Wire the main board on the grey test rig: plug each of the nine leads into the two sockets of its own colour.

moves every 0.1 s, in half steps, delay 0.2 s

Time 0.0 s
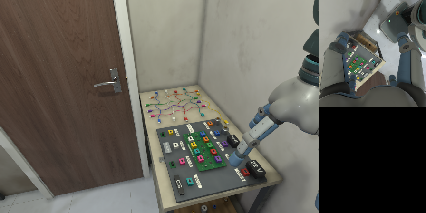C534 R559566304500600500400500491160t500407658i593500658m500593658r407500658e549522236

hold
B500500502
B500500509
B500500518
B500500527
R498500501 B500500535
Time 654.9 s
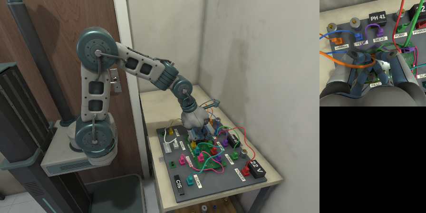C534 R544625380540592501436529429007t500483656i521500658m500509653r491500653e461525361

R495510503499520502500
R493510502499506504500
R492510500499484504500
R493510494499472504500
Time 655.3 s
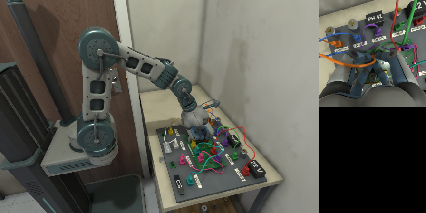C534 R544626380540592499432529433007t500483656i522500658m500509653r491500653e461525363

R494510492501472504500
R495510496501494504500
R496510501501514504500
R495510503499516504500
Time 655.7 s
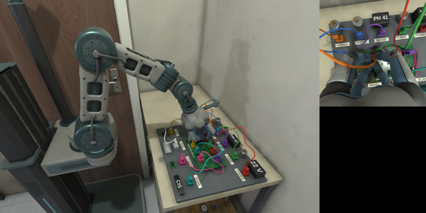C534 R544626380540592503439529426007t500483656i522500658m500509653r491500653e460525360

hold
hold
hold
R495512503t500517491i466500480m500480487r520500487e505506497
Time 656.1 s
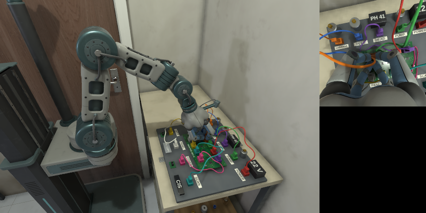C534 R544626380540592501435529429007t500483656i522500658m500509653r491500653e461525362

R497514503t500518490i465500478m500479485r521500485
R495516503
R495518505m500479485
hold
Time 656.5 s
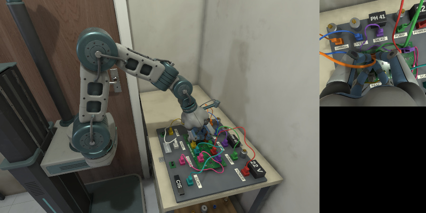C534 R544626380540592501435529429005t500484655i522500658m500509653r491500653e461526361

hold
hold
R493520504t500523485i456500468m500471476r529500477
R493522504t500525484i454500465m500469474r531500474
R492524506
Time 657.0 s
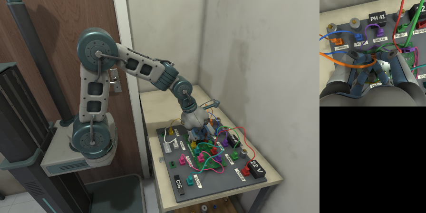C534 R544626380541591501435529430005t500484655i522500658m500509653r491500653e461526361

R492524506m500469474r531500474
hold
R493522504
hold
